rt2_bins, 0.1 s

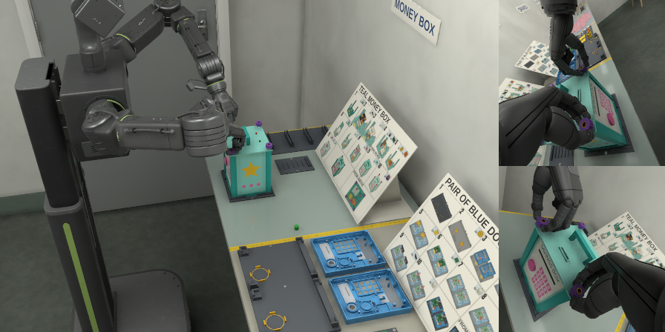R 414 -74 186, -1 -1 -100, 88 47 -1, 13, tips 12 26 104, 21 51 105, 5 51 105, -8 33 51, -18 33 46. L 413 67 187, -1 2 -100, -39 92 2, 13, tips 13 -27 104, 21 -53 105, 5 -52 105, -8 -33 52, -17 -32 47. Base. Camera 198 -1426 1092, 16 80 -58, 98 -21 -2

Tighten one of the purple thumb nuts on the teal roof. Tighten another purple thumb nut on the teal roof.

0 128 128 128 127 128 102 254 128 128 128 128 128 128 128 128 128 128 128 128 128 129 127 128 128 128 128 127 100 255 128 128 128 128 128 128 128 128 128 128 128 127 128 128 128 128 128 128
